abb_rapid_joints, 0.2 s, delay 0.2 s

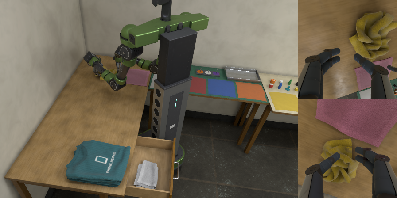R joints -35 25 81 -32 -74 -133, 606 62 860, 8 -2 -100, -98 21 -8, 37, tips 0 -27 146, 12 27 147, -12 27 146. L joints 15 17 94 48 -93 116, 596 254 880, 8 -15 -99, 50 -85 17, 33, tips 0 25 145, 12 -26 146, -12 -26 147. Torso joints 608. Base. Camera -1107 917 2113, 61 -44 -65, -55 -83 5
T_ROB_R: MoveAbsJ [-34.6,24.5,80.7,-32.1,-73.8,-133.2], vmax, fine, tool0;
T_ROB_R: g_MoveTo 36.6;
T_ROB_R: Set_thumb [0.0,-26.7,145.6];
T_ROB_R: Set_index [11.5,27.1,147.0];
T_ROB_R: Set_middle [-11.5,26.9,146.4];
T_ROB_L: MoveAbsJ [15.3,16.9,94.3,47.9,-93.1,116.0], vmax, fine, tool0;
T_ROB_L: g_MoveTo 33.1;
T_ROB_L: Set_thumb [0.0,24.6,145.4];
T_ROB_L: Set_index [11.5,-25.8,146.3];
T_ROB_L: Set_middle [-11.5,-25.5,146.9];
Set_torso [607.7];
Set_base [0.0,0.0,0.0];

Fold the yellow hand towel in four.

T_ROB_R: MoveAbsJ [-34.3,24.4,76.7,-33.1,-70.6,-130.4], vmax, fine, tool0;
T_ROB_R: g_MoveTo 36.5;
T_ROB_R: Set_thumb [0.0,-27.6,145.1];
T_ROB_R: Set_index [11.5,26.4,146.7];
T_ROB_R: Set_middle [-11.5,25.8,146.3];
T_ROB_L: MoveAbsJ [16.0,21.5,82.8,53.9,-99.7,100.8], vmax, fine, tool0;
T_ROB_L: g_MoveTo 30.6;
T_ROB_L: Set_thumb [0.0,24.6,145.2];
T_ROB_L: Set_index [11.5,-23.4,146.3];
T_ROB_L: Set_middle [-11.5,-23.4,146.4];
